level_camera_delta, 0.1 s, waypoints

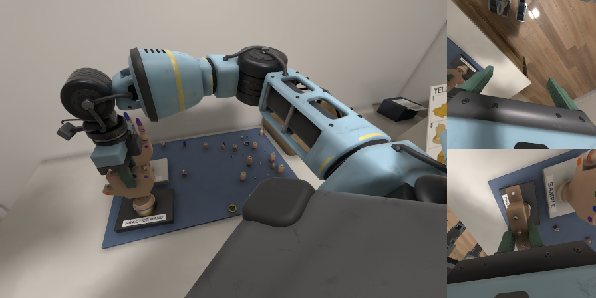R -219 333 289, 0 100 0, -20 0 98, 25. L -261 120 -103, 0 100 0, -61 0 -79, 110. Base. Head -52 40. Camera 486, 0 64 76, 100 0 0

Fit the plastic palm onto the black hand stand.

R500508500500500500475 L500500500500500500500 B500500500 E500499
